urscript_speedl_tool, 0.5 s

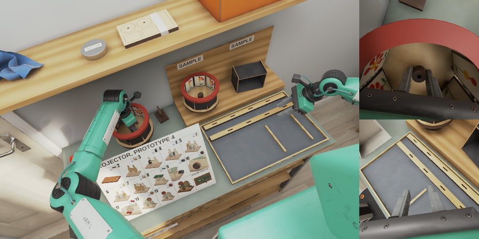R 317 784 542, -58 81 11, 17 -1 99, 38. L -319 826 528, 2 100 0, 64 -1 -77, 27. Base. Camera 958, -11 82 56, 99 13 0

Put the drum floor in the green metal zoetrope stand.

speedl(in_tool([0.000, 0.000, 0.000, 0.00, 0.00, 0.00]), a=5) # right
rq_move(167) # right
speedl(in_tool([-0.012, -0.014, 0.023, 0.01, 0.01, 0.00]), a=5) # left
rq_move(215) # left
set_base([0.000, 0.000, 0.000])
